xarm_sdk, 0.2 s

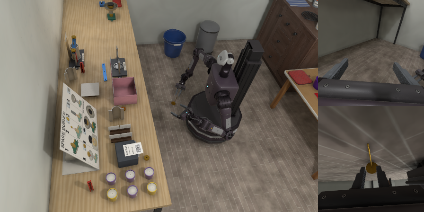R 296 -366 59, 36 68 -64, -88 47 1, 26. L 419 159 467, 67 -71 -22, -72 -69 2, 110. Base. Camera 796 1467 2105, -11 -63 -77, -99 7 9
right.set_servo_cartesian([296.3, -366.2, 59.0, 179.4, 50.4, -118.8])
right.set_gripper_position(201)
left.set_servo_cartesian([418.9, 158.6, 467.4, 175.4, -77.5, -41.9])
left.set_gripper_position(850)
base.move(0.0, 0.0, 0.0)

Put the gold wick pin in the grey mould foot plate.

right.set_servo_cartesian([303.4, -351.8, 37.1, 179.9, 50.1, -118.0])
left.set_servo_cartesian([419.0, 158.5, 467.4, 175.4, -77.6, -41.9])
base.move(0.1, 0.2, 0.0)
